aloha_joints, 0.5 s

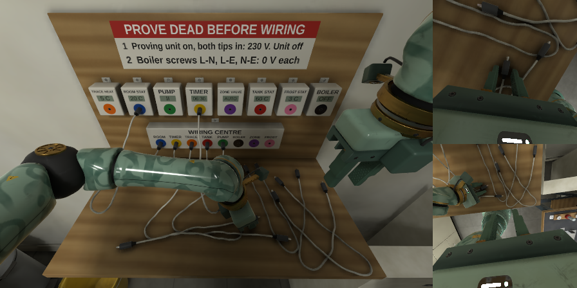R joints 135 55 -99 133 -101 109 -143, 344 -206 366, 14 2 -99, 8 -100 -1, 32. L joints 85 11 -98 99 90 -70 37, 412 -89 115, 9 -38 -92, -96 -26 1, 27. Torso joints 345. Base. Head 0 39. Camera 149 0 592, 78 0 -63, 0 -100 0
[1.479, 0.194, -1.718, 1.734, 1.568, -1.218, 0.643, 0.25, 2.354, 0.967, -1.730, 2.317, -1.769, 1.897, -2.503, 0.29, 0.345, 0.000, 0.000, 0.000, -0.001, 0.681]

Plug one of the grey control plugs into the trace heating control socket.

[1.478, 0.194, -1.718, 1.732, 1.569, -1.218, 0.641, 0.00, 2.354, 0.967, -1.730, 2.316, -1.769, 1.897, -2.504, 0.29, 0.345, 0.000, 0.000, 0.000, 0.001, 0.680]
